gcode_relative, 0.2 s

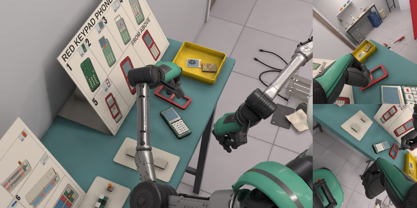R 314 48 11, -25 -13 -96, 86 44 -28, 0, tips 21 44 80, 17 48 125, 6 44 74, -10 40 66, -22 38 60. L 566 60 41, 5 -16 -99, -33 93 -17, 0, tips 32 -56 85, 17 -52 126, 6 -44 81, -10 -41 78, -25 -40 78. Base. Camera -148 690 1164, 49 -39 -78, -60 -80 2

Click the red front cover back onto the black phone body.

T2 M100 (thumb) 1.1 -1.0 0.3
T2 M100 (index) -0.5 -1.5 0.6
T2 M100 (middle) 0.1 0.1 -1.6
T2 M100 (little) 1.2 -0.1 -0.9
